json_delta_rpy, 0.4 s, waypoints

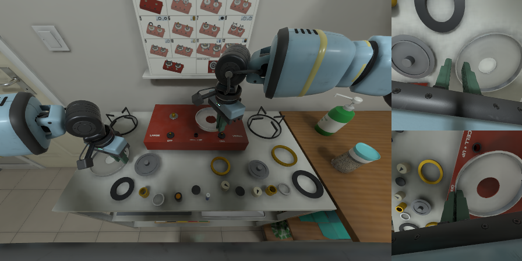R 525 -86 139, 0 0 -100, 88 47 -1, 2. L 456 273 42, 0 -1 -100, 27 96 -1, 21. Base. Head 0 50. Camera 219 0 483, 65 0 -76, 0 -100 0

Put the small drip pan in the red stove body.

{"right": {"position": {"x": 65.7, "y": -28.5, "z": -29.8}, "rotation": {"roll": -0.5, "pitch": -0.4, "yaw": -11.4}, "grip": 0.00}, "left": {"position": {"x": 0.2, "y": 0.0, "z": 0.4}}, "base": {"forward": 0.4, "left": 0.2, "turn_left": 0.0}, "head": {"pan": 0.0, "tilt": -0.1}}
